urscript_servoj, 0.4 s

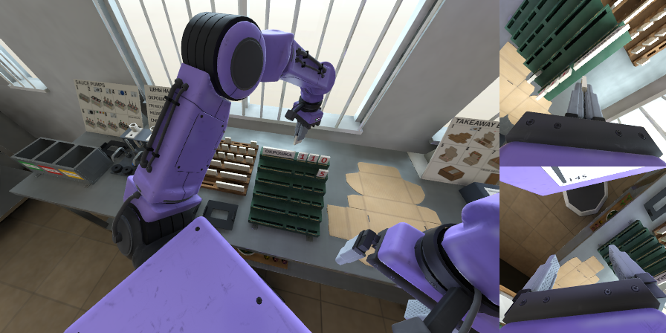R joints 128 40 96 130 95 114 -124, 258 -75 381, 0 0 -100, 0 100 0, 94. L joints 142 2 3 79 15 -73 5, 590 247 275, 3 2 -100, 32 95 3, 7. Torso joints 783. Base. Head 43 51. Camera 106 52 693, 46 43 -78, 68 -73 0
servoj([2.2416, 0.6946, 1.6797, 2.2765, 1.6585, 1.9909, -2.1650]) # right
rq_move(0) # right
servoj([2.4748, 0.0341, 0.0454, 1.3717, 0.2688, -1.2670, 0.0835]) # left
rq_move(236) # left
set_torso([0.783])
set_base([0.000, 0.000, 0.0000])
set_head([0.7528, 0.8920])

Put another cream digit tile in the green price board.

servoj([2.2412, 0.6925, 1.6786, 2.2741, 1.6573, 1.9904, -2.1655]) # right
servoj([2.4940, 0.0139, 0.2698, 1.4315, 0.1585, -1.2845, -0.2972]) # left
rq_move(255) # left
set_base([0.000, 0.000, -0.0001])
